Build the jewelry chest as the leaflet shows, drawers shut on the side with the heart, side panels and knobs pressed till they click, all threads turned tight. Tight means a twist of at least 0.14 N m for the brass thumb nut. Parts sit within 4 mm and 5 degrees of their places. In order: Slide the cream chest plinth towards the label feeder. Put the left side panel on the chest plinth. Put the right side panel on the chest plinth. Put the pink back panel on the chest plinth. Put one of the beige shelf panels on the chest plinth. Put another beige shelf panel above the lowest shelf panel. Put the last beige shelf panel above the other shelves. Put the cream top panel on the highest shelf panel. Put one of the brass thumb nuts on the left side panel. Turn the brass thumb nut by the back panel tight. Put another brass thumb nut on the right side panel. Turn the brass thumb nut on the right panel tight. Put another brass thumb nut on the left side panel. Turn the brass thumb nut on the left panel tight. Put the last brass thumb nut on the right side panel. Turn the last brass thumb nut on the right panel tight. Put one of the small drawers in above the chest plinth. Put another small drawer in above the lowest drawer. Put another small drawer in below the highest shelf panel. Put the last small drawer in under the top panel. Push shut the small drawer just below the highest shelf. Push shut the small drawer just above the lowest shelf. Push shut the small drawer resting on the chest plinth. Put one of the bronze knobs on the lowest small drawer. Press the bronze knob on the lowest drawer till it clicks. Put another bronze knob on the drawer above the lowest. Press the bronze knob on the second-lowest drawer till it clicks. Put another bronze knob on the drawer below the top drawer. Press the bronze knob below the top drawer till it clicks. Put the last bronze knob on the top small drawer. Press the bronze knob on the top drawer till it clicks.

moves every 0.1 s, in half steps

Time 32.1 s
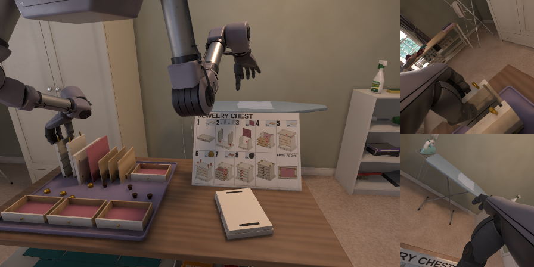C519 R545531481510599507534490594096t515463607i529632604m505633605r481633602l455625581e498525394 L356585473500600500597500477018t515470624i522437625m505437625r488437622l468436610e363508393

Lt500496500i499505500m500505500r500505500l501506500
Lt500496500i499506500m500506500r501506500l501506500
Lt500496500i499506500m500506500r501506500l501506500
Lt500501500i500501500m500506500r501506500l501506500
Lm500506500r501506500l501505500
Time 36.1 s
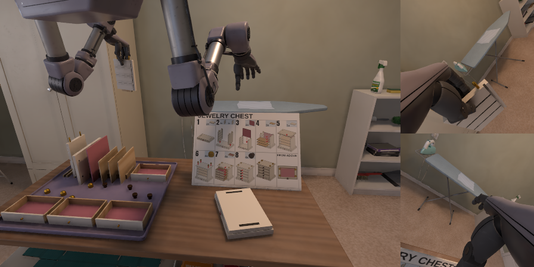C519 R545531481510599507534490594096t515463607i529632604m505633605r481633602l455625581e498525394 L408508543499599512452510413006t515466624i521444625m505445625r489448622l471449610e376522466

hold
B500498501
B501490505
B503480510
B505468516
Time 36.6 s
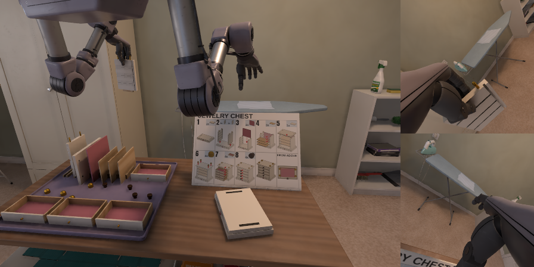C519 R549531481510599507532490594096t515463607i529632604m505633605r481633602l455625581e502525394 L411508541499599512454510412006t515466624i521444625m505445625r489448622l471449610e379522464

B507459521
B509450526
Lm500507497r501507497 B510443530
B511438533
B511435534
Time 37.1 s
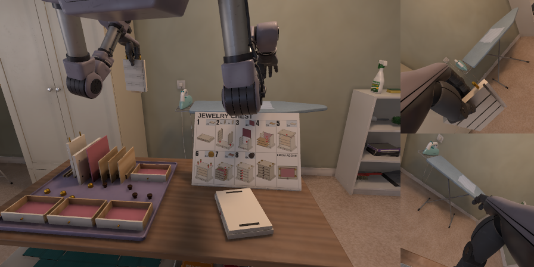C519 R567531486509599508523490597096t515463607i529632604m505633605r481633602l455625581e530525395 L424509532498599512462510408006t515466624i521444625m505445625r489448622l471449610e400522453

B512432535
B512431536
B512434535
L500498500499500503500 B510439532
B510443530
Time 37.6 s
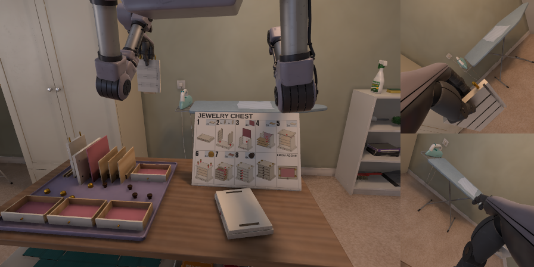C519 R592531496508599509510490599096t515463607i529632604m505633605r481633602l455625581e565525399 L445508522495599511475509404006t515466624i521444625m505445625r489448622l471449610e430522441

B508450526
B507459521
B505470516
B503480511
B501490505
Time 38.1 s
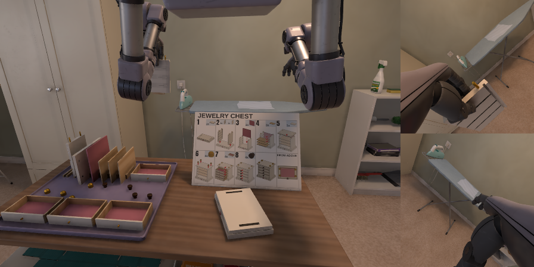C519 R604531502507599509504490599096t515463607i529632604m505633605r481633602l455625581e585525404 L455508518494599510481509402006t515466624i521444625m505445625r489448622l471449610e449522436

B500494503
B498488506
B496477512
B494465517
B493455522
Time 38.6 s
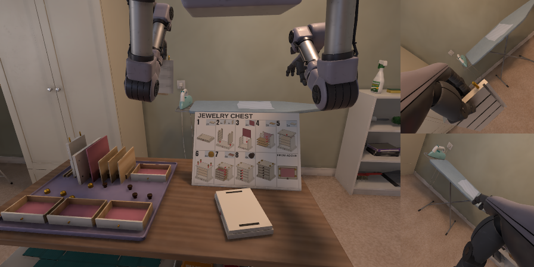C519 R610531502507599510500490600096t515463607i529632604m505633605r481633602l455625581e594525404 L461508513494599510485509402006t515466624i521444625m505445625r489448622l471449610e456522432

B493448526
B492441530
B493436532
B493433534
B492431535
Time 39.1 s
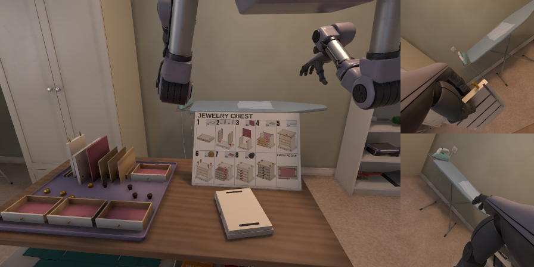C519 R631531505506599510488490599096t515463607i529632604m505633605r481633602l455625581e624525406 L481508499493599510497509400006t515466624i521444625m505445625r489448622l471449610e484522418

B491433534
B491435533
B491440530
B492445528
B493452524
